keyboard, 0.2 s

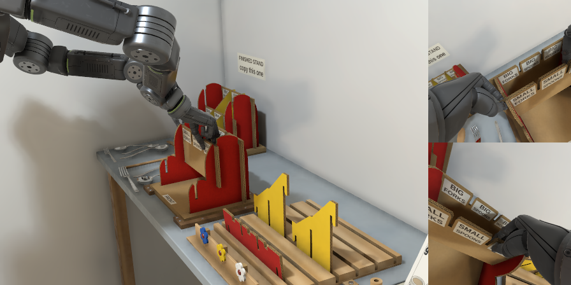R -50 463 1418, 8 100 5, 97 -9 23, 0, tips 12 33 105, 22 44 106, 5 47 106, -9 36 47, -18 35 43. L -120 451 1577, 10 96 -26, -91 -2 -41, 0, tips 12 -33 104, 14 -45 106, 6 -37 53, -8 -34 48, -18 -34 44. Base. Camera 612, -2 31 95, 100 6 0

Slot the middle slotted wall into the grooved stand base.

R> f25 L> f24
